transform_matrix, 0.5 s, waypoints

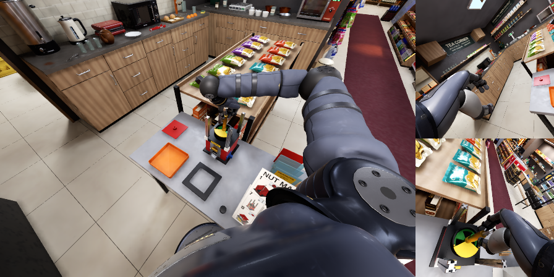R 517 -331 280, 0 0 -100, 13 -99 0, 11, tips 16 34 123, 24 61 125, 6 59 124, -10 42 56, -22 42 51. L 459 370 474, 52 -25 -82, -74 35 -57, 35, tips 15 -22 124, 24 -71 125, 7 -71 125, -10 -40 66, -22 -39 59. Base. Head -27 52. Camera 117 -33 736, 55 -28 -79, -45 -89 0
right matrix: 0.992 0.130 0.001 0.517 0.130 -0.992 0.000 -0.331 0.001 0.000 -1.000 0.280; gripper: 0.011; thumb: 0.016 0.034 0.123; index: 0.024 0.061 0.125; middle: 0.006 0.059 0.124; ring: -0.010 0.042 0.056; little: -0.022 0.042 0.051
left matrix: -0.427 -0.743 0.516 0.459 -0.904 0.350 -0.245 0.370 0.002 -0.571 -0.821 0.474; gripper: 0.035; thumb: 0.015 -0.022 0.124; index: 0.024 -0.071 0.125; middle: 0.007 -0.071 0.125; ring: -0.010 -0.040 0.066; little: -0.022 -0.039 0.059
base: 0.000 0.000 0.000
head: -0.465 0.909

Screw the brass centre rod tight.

right matrix: 0.970 0.241 0.001 0.518 0.241 -0.970 0.000 -0.331 0.001 0.000 -1.000 0.281; gripper: 0.025; thumb: 0.015 0.025 0.124; index: 0.024 0.068 0.125; middle: 0.006 0.067 0.124; ring: -0.010 0.041 0.058; little: -0.022 0.041 0.052
left matrix: -0.427 -0.743 0.515 0.459 -0.904 0.350 -0.245 0.370 0.002 -0.571 -0.821 0.474; gripper: 0.034; little: -0.021 -0.039 0.059
